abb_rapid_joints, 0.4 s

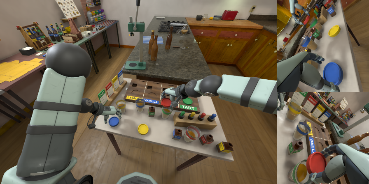R joints 130 27 50 105 31 -5 -47, 529 -62 128, 0 0 -100, 77 64 0, 56, tips 13 5 104, 20 73 105, 5 73 105, -9 36 47. L joints 132 -2 -40 129 -66 2 -70, 400 233 37, 0 0 -100, -64 77 0, 74, tips 13 4 105, 20 -82 106, 5 -83 105, -9 -34 55. Torso joints 684. Base. Camera 134 18 579, 68 16 -71, 22 -98 0
T_ROB_R: MoveAbsJ [130.3,26.6,49.8,105.4,31.4,-5.5,-46.9], vmax, fine, tool0;
T_ROB_R: g_MoveTo 55.8;
T_ROB_R: Set_thumb [12.5,5.1,104.2];
T_ROB_R: Set_index [19.8,73.5,105.2];
T_ROB_R: Set_middle [4.9,73.4,105.0];
T_ROB_R: Set_ring [-8.7,35.7,47.3];
T_ROB_L: MoveAbsJ [131.6,-1.9,-40.4,128.6,-65.7,2.1,-70.3], vmax, fine, tool0;
T_ROB_L: g_MoveTo 74.0;
T_ROB_L: Set_thumb [12.7,4.1,104.7];
T_ROB_L: Set_index [19.7,-82.1,105.8];
T_ROB_L: Set_middle [5.2,-82.8,105.4];
T_ROB_L: Set_ring [-8.6,-33.6,55.4];
Set_torso [683.8];
Set_base [0.0,0.0,0.0];

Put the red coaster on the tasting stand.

T_ROB_R: MoveAbsJ [120.7,19.8,45.6,77.7,25.4,-18.9,-57.1], vmax, fine, tool0;
T_ROB_R: g_MoveTo 40.9;
T_ROB_R: Set_thumb [13.6,20.3,103.4];
T_ROB_R: Set_index [19.0,64.9,105.2];
T_ROB_R: Set_middle [5.0,66.0,104.1];
T_ROB_R: Set_ring [-8.7,35.5,47.7];
T_ROB_L: MoveAbsJ [131.7,-1.8,-40.5,128.8,-65.8,2.1,-70.4], vmax, fine, tool0;
T_ROB_L: Set_thumb [12.8,4.2,104.7];
T_ROB_L: Set_index [19.7,-82.2,105.9];
T_ROB_L: Set_ring [-8.6,-33.6,55.5];
Set_base [-0.1,0.0,0.0];
